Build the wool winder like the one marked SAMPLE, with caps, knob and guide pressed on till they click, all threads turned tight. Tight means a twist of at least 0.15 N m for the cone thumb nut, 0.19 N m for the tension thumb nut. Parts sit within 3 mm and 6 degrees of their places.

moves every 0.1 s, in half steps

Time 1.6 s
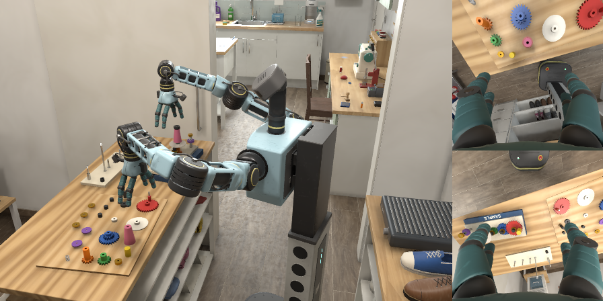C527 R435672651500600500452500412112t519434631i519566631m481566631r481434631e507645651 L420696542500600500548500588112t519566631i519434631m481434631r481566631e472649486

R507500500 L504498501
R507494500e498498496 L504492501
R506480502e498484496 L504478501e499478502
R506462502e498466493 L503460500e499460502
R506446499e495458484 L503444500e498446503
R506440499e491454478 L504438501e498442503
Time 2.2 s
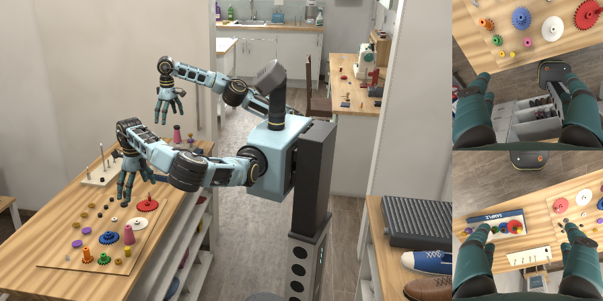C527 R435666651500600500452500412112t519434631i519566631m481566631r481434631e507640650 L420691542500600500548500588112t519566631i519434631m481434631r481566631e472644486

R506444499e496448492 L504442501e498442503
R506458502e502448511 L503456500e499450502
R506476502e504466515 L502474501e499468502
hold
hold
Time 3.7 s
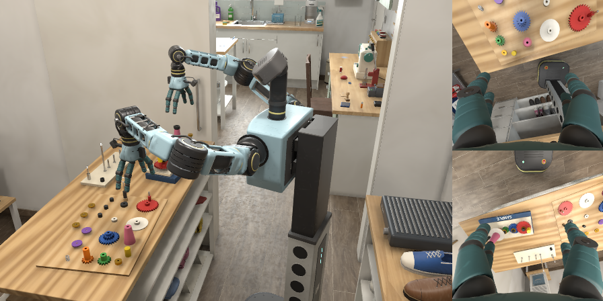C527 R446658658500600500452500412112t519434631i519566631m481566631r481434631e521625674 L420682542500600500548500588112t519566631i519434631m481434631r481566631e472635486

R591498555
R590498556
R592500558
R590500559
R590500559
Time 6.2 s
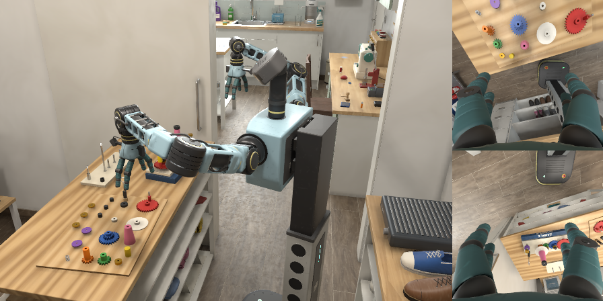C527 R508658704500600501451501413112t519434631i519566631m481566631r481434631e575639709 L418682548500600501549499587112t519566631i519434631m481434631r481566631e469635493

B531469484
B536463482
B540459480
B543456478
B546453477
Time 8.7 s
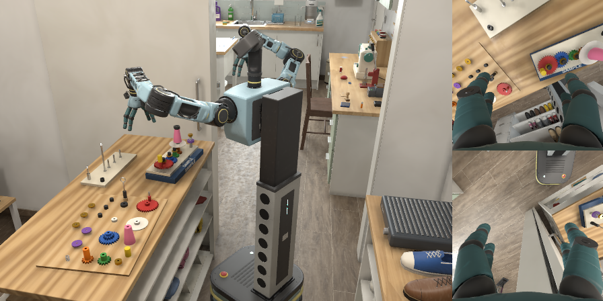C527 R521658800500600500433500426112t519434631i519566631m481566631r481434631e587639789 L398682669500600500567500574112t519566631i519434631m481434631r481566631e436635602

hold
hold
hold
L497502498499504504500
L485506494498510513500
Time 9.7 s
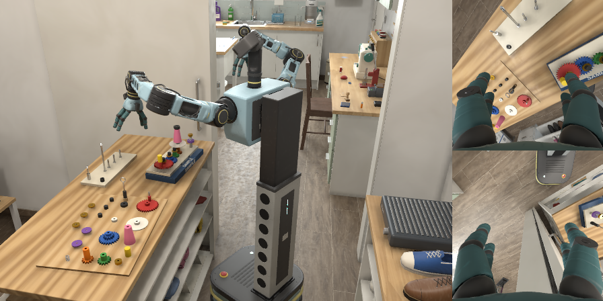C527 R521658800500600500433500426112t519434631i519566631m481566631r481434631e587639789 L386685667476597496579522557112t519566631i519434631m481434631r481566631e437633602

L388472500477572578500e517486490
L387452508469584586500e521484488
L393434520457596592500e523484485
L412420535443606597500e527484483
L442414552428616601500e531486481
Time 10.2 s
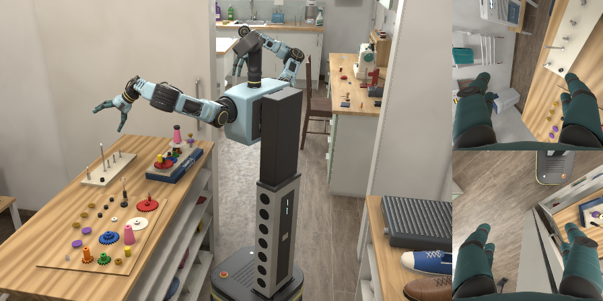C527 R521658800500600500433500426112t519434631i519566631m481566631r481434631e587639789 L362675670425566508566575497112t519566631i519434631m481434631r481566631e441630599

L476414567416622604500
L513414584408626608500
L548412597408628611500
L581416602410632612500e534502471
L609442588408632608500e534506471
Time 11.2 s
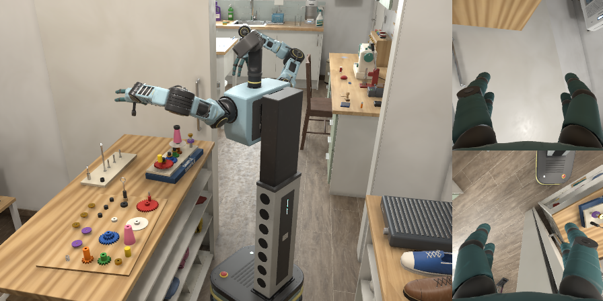C527 R521658800500600500433500426112t519434631i519566631m481566631r481434631e587639789 L388664691467544583407469479112t519566631i519434631m481434631r481566631e456631588

L514626319361566554500e525520476
L491606290364550543500e523518479
L479578273366536533500e520518483
L475546271375522525500e516520485
L478518280387510516500e515518486
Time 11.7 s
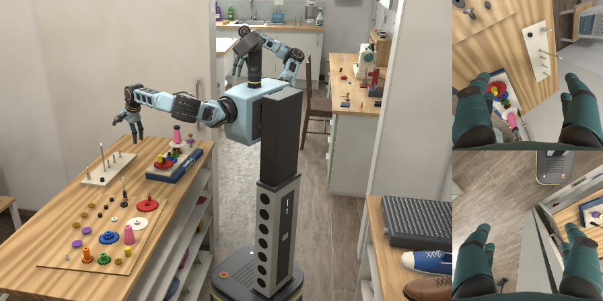C527 R521658800500600500433500426112t519434631i519566631m481566631r481434631e587639789 L387686649468591527426458553112t519566631i519434631m481434631r481566631e462635583

L484496299398500510500e511516488
L493480324412494505500e507516490
L499472353426492503500e506514492
L505470385442490502500e505512494
L507476416457490501500e502506497
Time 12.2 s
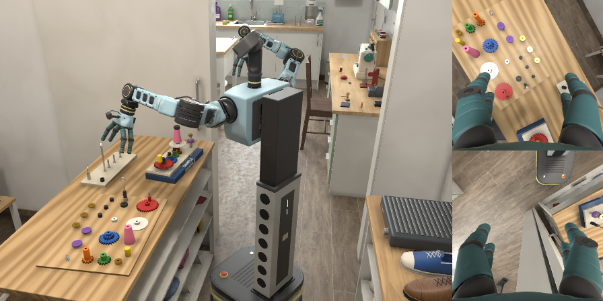C527 R521658800500600500433500426112t519434631i519566631m481566631r481434631e587639789 L385684615464590475427490567112t519566631i519434631m481434631r481566631e465639580

L506482448473492500500e500504497
L506490472e498502499
hold
hold
hold
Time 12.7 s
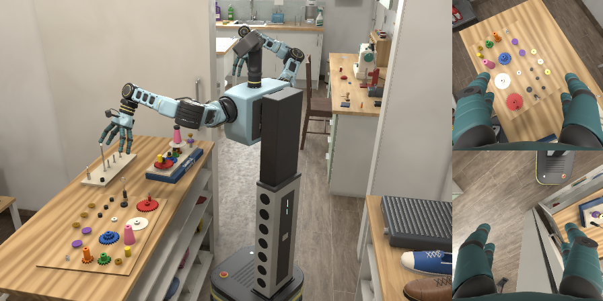C527 R520658800500600500433500426112t519434631i519566631m481566631r481434631e587639789 L386681605466585460424500565112t519566631i519434631m481434631r481566631e465639580

hold
hold
hold
L504498498
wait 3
L500510493t500494500i500506500m500506500r500494500
L498526486t500488500i500512500m500512500r500488500
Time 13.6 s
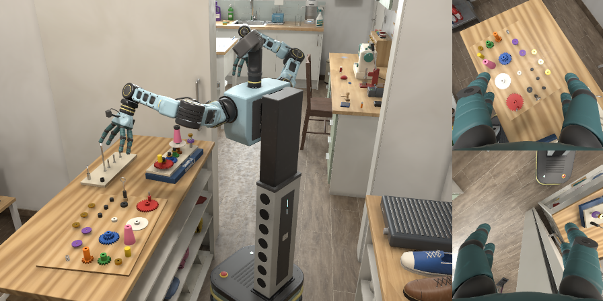C527 R521658800500600500433500426112t519434631i519566631m481566631r481434631e587639789 L386681605466585460424500565112t519565631i519435631m481435631r481565631e465639580

L496554475t500488500i500512500m500512500r500488500
L495578464t500489500i500511500m500511500r500489500
L493600455t500489500i500511500m500511500r500489500
L491612448t500489500i500511500m500511500r500489500
L490620446t500489500i500511500m500511500r500489500e498512496
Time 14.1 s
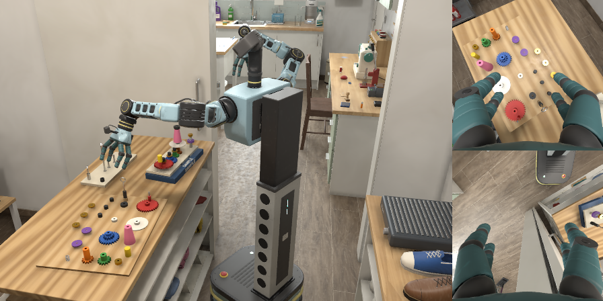C527 R521658800500600500433500426112t519434631i519566631m481566631r481434631e587639789 L384698598466585460424500565078t519546631i519452631m481452631r481548631e467639579

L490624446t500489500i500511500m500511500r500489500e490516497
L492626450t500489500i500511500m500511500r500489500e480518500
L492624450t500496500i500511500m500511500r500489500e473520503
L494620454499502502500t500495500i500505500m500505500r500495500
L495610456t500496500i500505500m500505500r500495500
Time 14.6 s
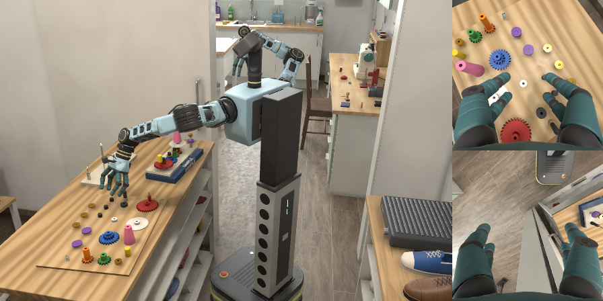C527 R520658800500600500433500426112t519434631i519566631m481566631r481434631e587639789 L382724587466585460424500565052t519534631i519466632m481466632r481534632e463643579

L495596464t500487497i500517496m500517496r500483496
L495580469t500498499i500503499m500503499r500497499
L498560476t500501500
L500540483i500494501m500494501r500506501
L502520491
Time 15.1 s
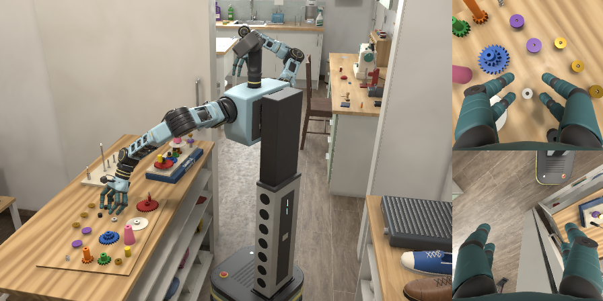C527 R520658800500600500433500426112t519434631i519566631m481566631r481434631e587639789 L381740581465585460424500565043t519530631i519471630m481471630r481529630e456647581

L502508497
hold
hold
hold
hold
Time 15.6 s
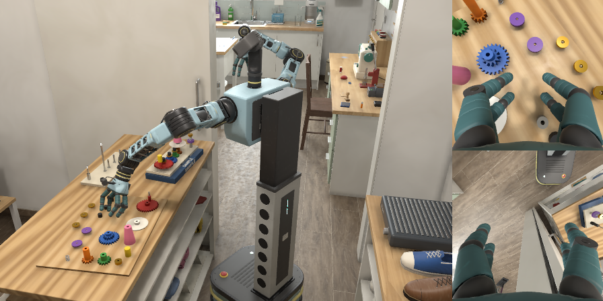C527 R520658800500600500433500426112t519434631i519566631m481566631r481434631e587639789 L381742581465585460424500566044t519530631i519470631m481470631r481530631e456647581

L502492501
L503486500
L504478498500506500500
L508474496500514500500
L513478492500526500500
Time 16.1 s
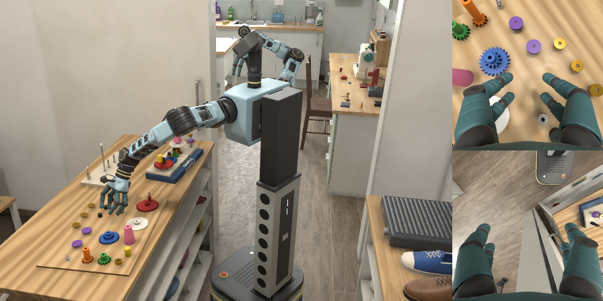C527 R520658800500600500433500426112t519434631i519566631m481566631r481434631e587639789 L381738580463585461428500569044t519530631i519470631m481470631r481530631e458646581

L520486490500538500500e543476489
L526500485500552500500e547474490
L531512481500562500500
L533518482500564500500
L530518483502558501500
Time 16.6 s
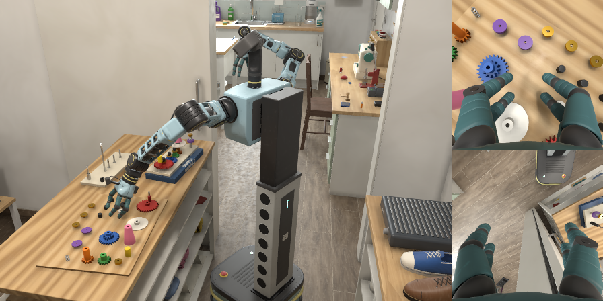C527 R521658800500600500433500426112t519434631i519566631m481566631r481434631e587639789 L386740578451585478459500591045t519531631i519470631m481470631r481530631e466640579

L525514486502546501500
L517510490500532500500
L511506496500518500500
hold
hold
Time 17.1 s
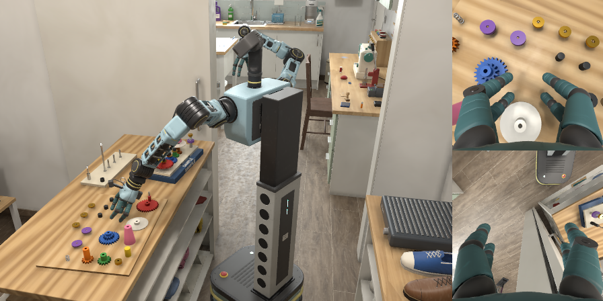C527 R520658800500600500433500426112t519434631i519566631m481566631r481434631e587639789 L388741577448585488477500597045t519531631i519470631m481470631r481530631e468638580

hold
hold
L503492500
L502486501
L500478507501494498500
L497474515501486498500
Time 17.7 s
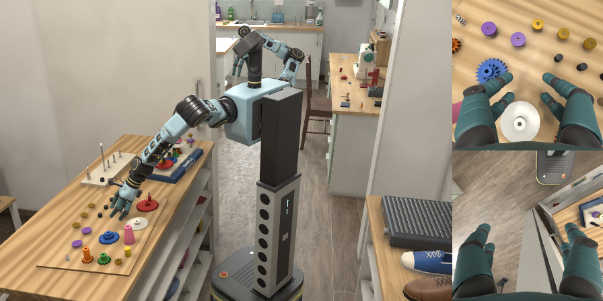C527 R521658800500600500433500426112t519434631i519566631m481566631r481434631e587639789 L388739577449585487475500597045t519531631i519470631m481470631r481530631e468636580

L493476530501472496500
L490484544502460494500
L485498561504446491500
L482512569506436489500
L482520569506436492500
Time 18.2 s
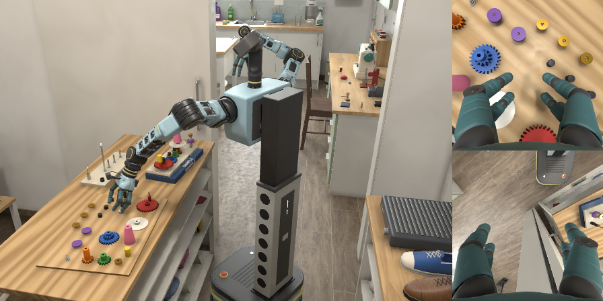C527 R521658800500600500433500426112t519434631i519566631m481566631r481434631e587639789 L385738587460588474444500583045t519531631i519470631m481470631r481530631e463639581

L484524563505444494500
L489520549504456495500
L495514534502470497500
hold
L501502508
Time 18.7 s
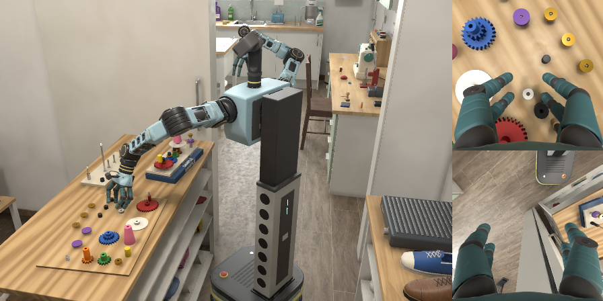C527 R520658800500600500433500426112t519434631i519566631m481566631r481434631e587639789 L384742596471590467425500566045t519531631i519470631m481470631r481530631e453647583

L500500503500498500500
hold
hold
L503498500
L503504500502500501500t500495500i500505500m500505500r500495500
L503512500
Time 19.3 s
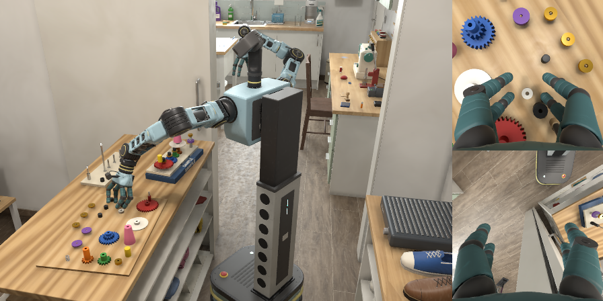C527 R520658800500600500433500426112t519434631i519566631m481566631r481434631e587639789 L383742596471590467424500566043t519530631i519470631m481470631r481530631e452647583

L501524498t500495500
L501534498t500495500i500505500m500505500r500495500
L501536498501500498500t500495500i500505500m500505500r500495500
L501528498t500495500r500495500
L503518500t500495500i500505500m500505500r500495500
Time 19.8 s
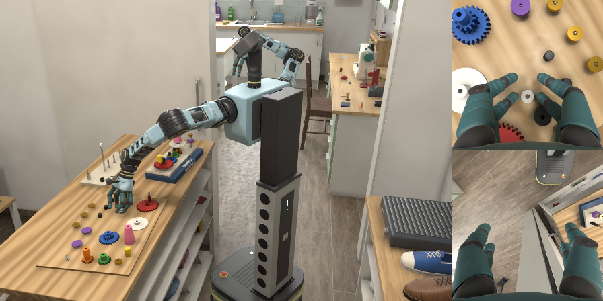C527 R520658800500600500433500426112t519434631i519566631m481566631r481434631e587639789 L383748596472590467424500565028t519522631i519477631m481477631r481522631e450650584

L503508500502498501500t500495500i500504500m500505500r500495500
Lt500495500i500505500r500495500
Lt500495500i500504500m500504500r500495500
Lt500495500i500504500m500505500r500495500
Lt500495500i500504500m500499500r500501500
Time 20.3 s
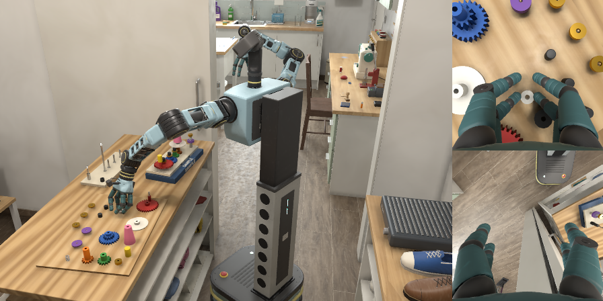C527 R521658800500600500433500426112t519434631i519566631m481566631r481434631e587639789 L383750596472590468424499565015t519514631i519483631m481482631r481517631e449650584

Lt500495500i500504500m500499500
Lt500495500i500504500
Lt500495500i500504500
Lt500495500i500504500
Lt500496500i500504500
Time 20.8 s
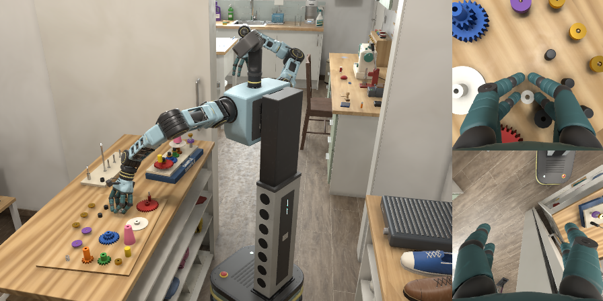C527 R520658800500600500433500426112t519434631i519566631m481566631r481434631e587639789 L383750596472590468424499565002t519507631i519489631m481481631r481519631e449650584

Li500504500
L500496500i500504500
L501490498500502500500i500501500m500502500r500499500
L503478500t500495498i500505498m500507498r500493498
L503468500t500492496i500510495m500512496r500488496
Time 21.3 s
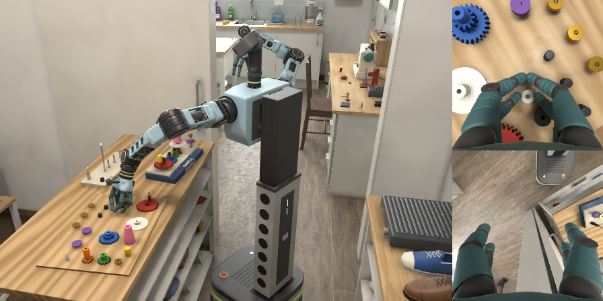C527 R520658800500600500433500426112t519434631i519566631m481566631r481434631e587639789 L383748596471590468424499565000t519504631i519491631m481484631r481516631e450650584

L502464501t500499500i500505500m500505500r500495500
L502468501m500502501r500498501
L503478500m500500502r500500502
Lm500503501r500498501
Lm500504500r500496500
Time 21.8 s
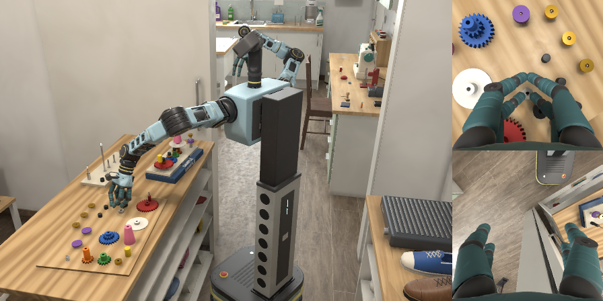C527 R521658800500600500433500426112t519434631i519566631m481566631r481434631e587639789 L383743596471590468424499565000t519506632i519493632m481489631r481511631e452647583

Lm500505500r500496500
L501498498m500505500r500495500
Lm500505500r500496500
Lt500506499i500496499m500496500r500503500
L503492500t500517499i500484499m500484500r500516500
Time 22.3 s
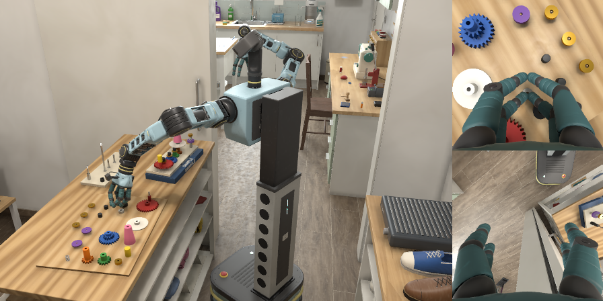C527 R520658800500600500433500426112t519434631i519566631m481566631r481434631e587639789 L383743596471590468424499565001t519508632i519492632m481492631r481508631e452647583

L503486500t500524499i500477499m500476500r500523500
L502484501
L502486501
hold
L501498498
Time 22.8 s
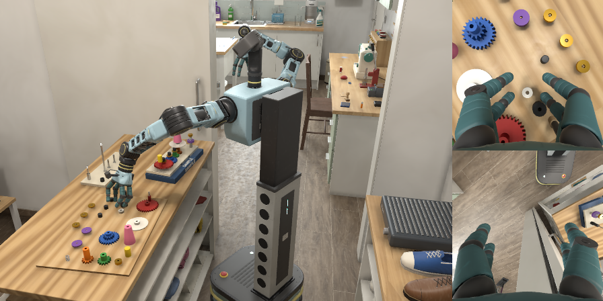C527 R521658800500600500433500426112t519434631i519566631m481566631r481434631e587639789 L383740596471590468424499565044t519530631i519470631m481470632r481530631e453646583

L501506498
L501512498
hold
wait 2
L503500500
hold
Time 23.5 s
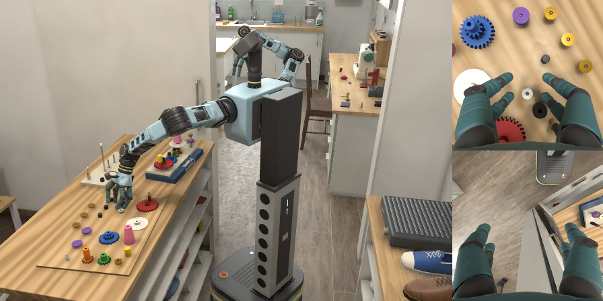C527 R520658800500600500433500426112t519434631i519566631m481566631r481434631e587639789 L383742596471590468424499565045t519531631i519469631m481469632r481531631e453647583

hold
L502508501497500500500t500495500i500506500m500506500r500494500
L502518501
L502530501t500495500e489520502
L502536501t500495500i500506499m500506499r500494499
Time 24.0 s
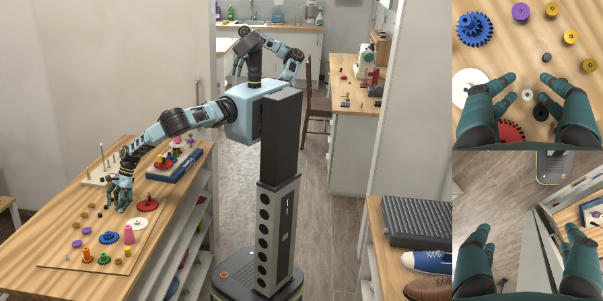C527 R520658800500600500433500426112t519434631i519566631m481566631r481434631e587639789 L383746596471590467424500565035t519526631i519475631m481474632r481525631e451648583

L500532500t500495500i500506499m500506499r500494499
L503524500t500495500i500506500m500506500r500494500
L503512500500498500500t500495500m500505500r500495500
Lt500495500i500504500m500505500r500496500
Lt500495500i500505500m500505500r500495500
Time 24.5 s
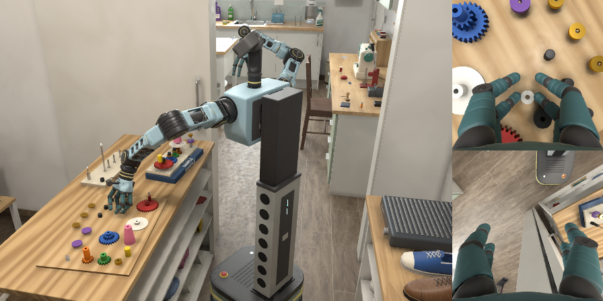C527 R520658800500600500433500426112t519434631i519566631m481566631r481434631e587639789 L383750596472590466424500565020t519518631i519481631m481481631r481518631e449651584

Lt500495500i500505500m500505500r500495500
Lt500495500i500505500m500500499r500501500
L501500498t500495500i500505500m500500499r500501500
Lt500495500i500505500
Lt500495500i500505500
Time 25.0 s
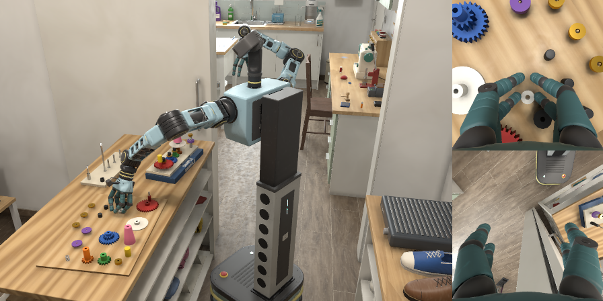C527 R521658800500600500433500426112t519434631i519566631m481566631r481434631e587639789 L383750596472590466424500565006t519511631i519489631m481481631r481519631e449651584

Lt500495500i500505500
Lt500495500i500505500m500499500
Lt500496500i500505500
Lt500499499i500503499m500503499r500495499
L503492500t500495497i500508496m500510497r500489497
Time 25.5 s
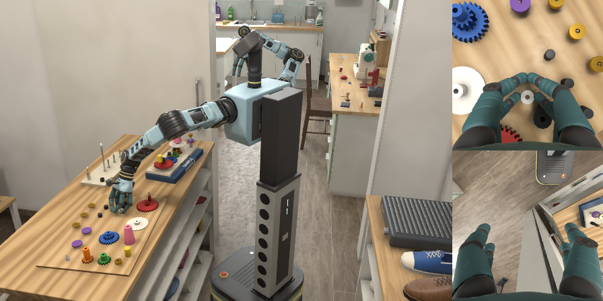C527 R521658800500600500433500426112t519434631i519566631m481566631r481434631e587639789 L383750596472590466424500565000t519507631i519493631m481481631r481518631e449651584

L503486500t500497498i500505497m500507498r500492498
L503474500m500506499
L501466498
L500464500
L502472501
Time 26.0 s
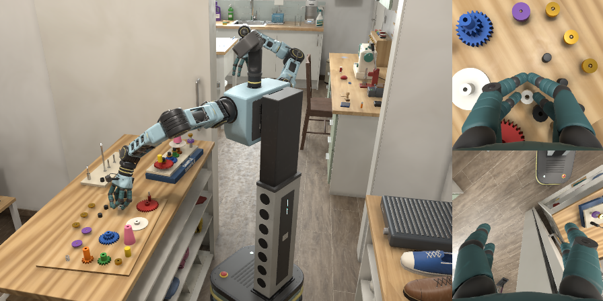C527 R521658800500600500433500426112t519434631i519566631m481566631r481434631e587639789 L383744596472590466424500565000t519506630i519493631m481482631r481517631e451649583

L503482500
hold
hold
hold
L502484501500502500500
L501466506t500498499
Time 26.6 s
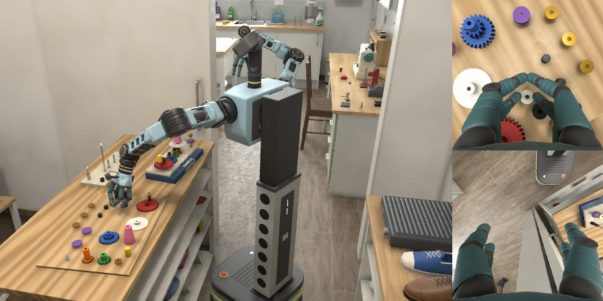C527 R520658800500600500433500426112t519434631i519566631m481566631r481434631e587639789 L383742596472590466424500565000t519506630i519493631m481482631r481517631e452648583

L498434516499504502500i500504498
L496410529499508502500
L492396548500514500500
L487394565500518500500
L482404581500522500500e494508501
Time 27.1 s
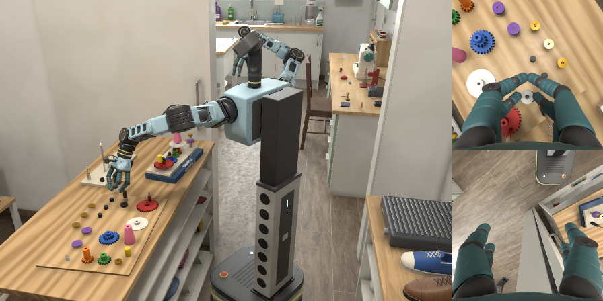C527 R521658800500600500433500426112t519434631i519566631m481566631r481434631e587639789 L381725603469590468429500570000t519506630i519493630m481482631r481517631e456644582

L479420596500526500500
L476448609500528500500
L475472621500532500500
L475496628500534500500
L473508631500534500500
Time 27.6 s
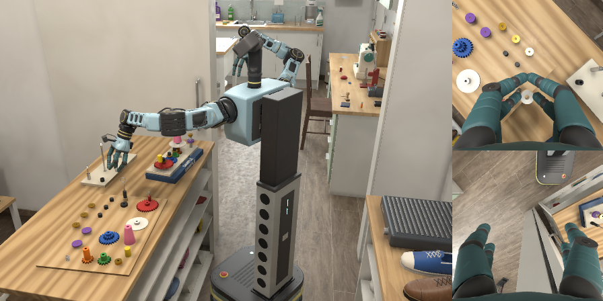C527 R520658800500600500433500426112t519434631i519566631m481566631r481434631e587639789 L377714624464590474443501582000t519506630i519493630m481482631r481517631e447650585

L473514634502534501500t500498499i500503498
L473516634502536501500
L474516633502536501500
L474516633502536501500i500503499
L474516633502536501500
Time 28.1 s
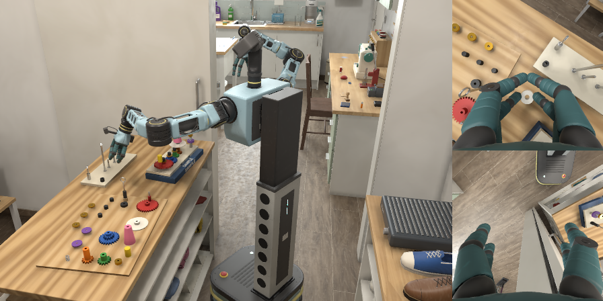C527 R520658800500600500433500426112t519434631i519566631m481566631r481434631e587639789 L370718652459590484465501594000t519506630i519493630m481482631r481517631e432665597

L476516634502536501500e447558585
L476518634502536501500e452552592
L475516635500536503500
L473516634500536503500
L473516634500536503500
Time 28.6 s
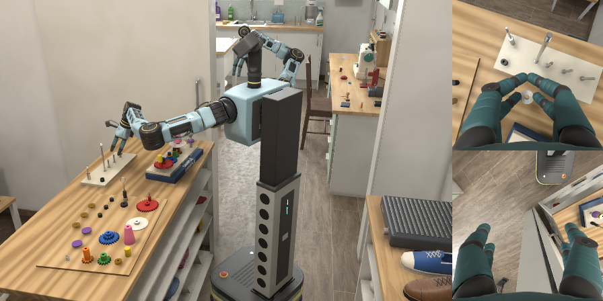C527 R521658800500600500433500426112t519434631i519566631m481566631r481434631e587639789 L363722683457590496492501600000t519506630i519493630m481482631r481517631e422676617

L474516633502536501500
L475516631502536501500
L478518628502534501500
L478522621500532503500
L482526606500528503500
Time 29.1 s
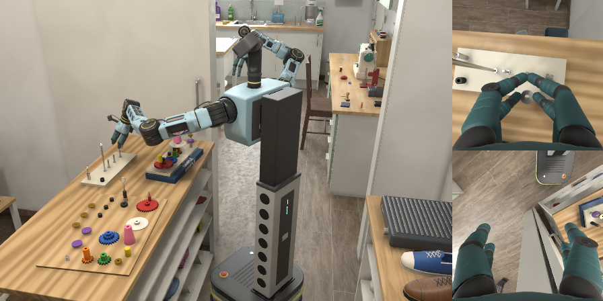C527 R521658800500600500433500426112t519434631i519566631m481566631r481434631e587639789 L358726711458590507517501599000t519506630i519493630m481482631r481517631e418681640

L483528587502524504500
L489526559503518502500
L492522534
hold
L498506503
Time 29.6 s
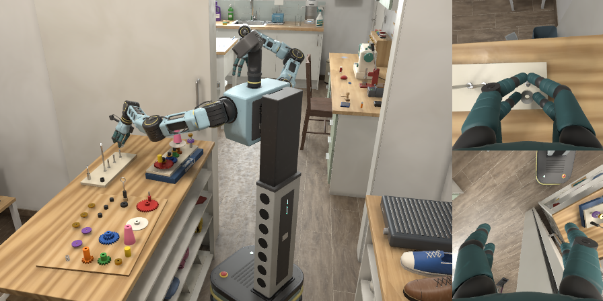C527 R521658801500600500433500426112t519434631i519566631m481566631r481434631e587639789 L355731724458590512528500596000t519506630i519493630m481482631r481517631e420682651

Li500504498
hold
hold
Li500504499
hold
L501500496
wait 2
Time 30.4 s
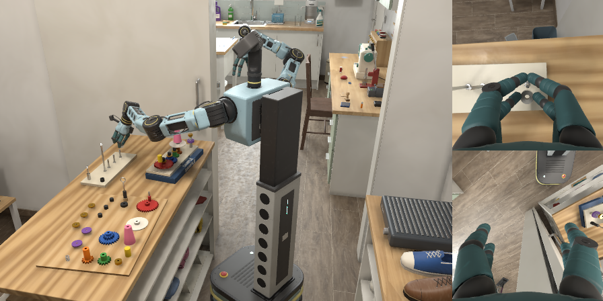C527 R521658800500600500433500426112t519434631i519566631m481566631r481434631e587639789 L355732724458590513528500596000t519506630i519493631m481482631r481517631e420682652

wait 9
L500498497
L494502501
L488504503
L484510505499500502500
L481512506i500503498
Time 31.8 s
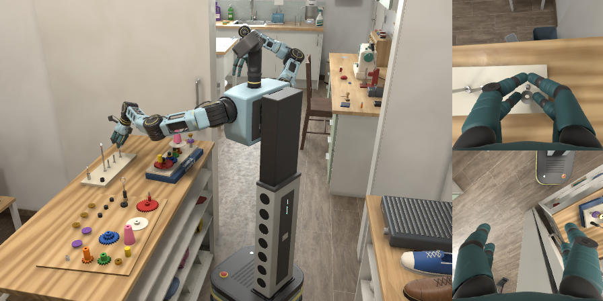C527 R521658800500600500433500426112t519434631i519566631m481566631r481434631e587639789 L353733724458590512528500596000t519506630i519493631m481482631r481517631e420682654

L486512505
L493512500500500500500
L500516497
L502520497
L501530498
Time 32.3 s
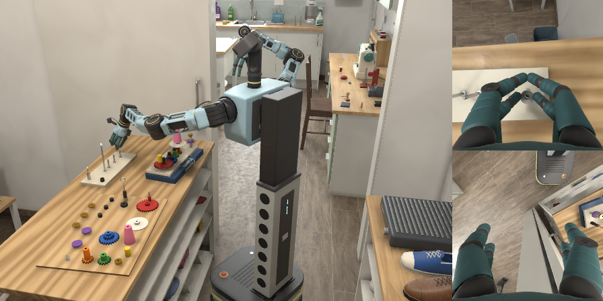C527 R521658800500600500433500426112t519434631i519566631m481566631r481434631e587639789 L351736725458590512529500596000t519506630i519493630m481482631r481517631e421683656

L501538498
L501544498
L502544497
L502536497
L502526497
